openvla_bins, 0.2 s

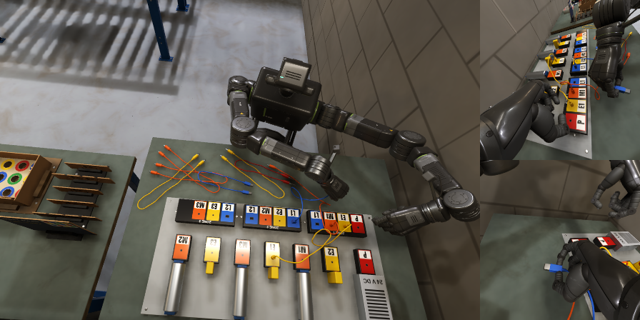R 382 113 938, 14 20 97, 80 55 -23, 2, tips 17 34 107, 24 57 109, 7 45 62, -10 42 56, -22 42 51. L 484 198 799, -19 24 95, 89 -36 27, 12, tips 18 -28 106, 17 -66 108, 6 -43 74, -10 -40 66, -21 -39 59. Base. Camera 1742, 8 -47 -88

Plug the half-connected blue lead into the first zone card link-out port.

127 127 118 113 115 126 0 128 128 128 128 128 128 128 128 128 128 128 128 128 128 128 128 128 128 128 128 128 32 128 128 128 128 128 128 128 128 128 128 128 128 128 128 128 128 128 128
